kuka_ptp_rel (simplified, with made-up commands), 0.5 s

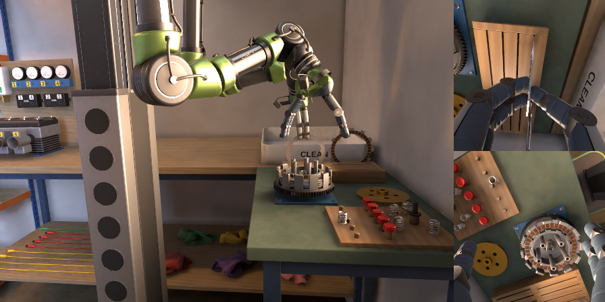R joints -40 -6 116 -38 -91 -130, 403 -52 1043, 0 -11 -99, -94 34 -4, 126, tips 0 -75 146, 12 74 147, -12 74 147. L joints -7 -12 114 -39 -98 -88, 408 248 989, 12 -3 -99, 0 100 -3, 0, tips 0 7 144, 12 -6 146, -12 -6 146. Torso joints 810. Base. Camera 296 -873 1167, -13 97 -20, 99 12 -3

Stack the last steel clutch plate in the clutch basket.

L: PTP_REL {A1 1.97, A2 0.65, A3 10.17, A4 2.32, A5 -7.52, A6 -3.94}
